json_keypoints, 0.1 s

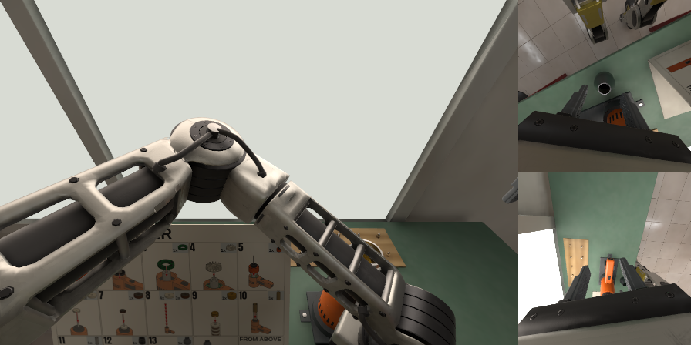R 401 -361 1132, 0 0 -100, -89 -45 0, 54. L 225 -132 897, 0 0 -100, 50 86 0, 59. Base. Head 9 37. Camera 126 14 1362, 79 13 -61, 16 -99 0
{"right": {"points": [400.5, -360.9, 1252.2, 433.7, -344.0, 1132.4, 367.9, -377.2, 1132.1]}, "left": {"points": [225.2, -131.6, 1017.4, 245.1, -97.4, 897.4, 205.1, -165.7, 897.4]}, "base": [0.0, 0.0, 0.000], "head": [0.163, 0.651]}

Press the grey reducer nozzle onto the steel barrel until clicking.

{"right": {"points": [400.5, -361.2, 1252.0, 433.7, -344.0, 1132.2, 367.8, -377.2, 1131.9]}, "left": {"points": [226.1, -131.4, 1008.4, 246.1, -97.2, 888.4, 206.1, -165.5, 888.4]}, "base": [-0.1, 0.0, 0.000]}
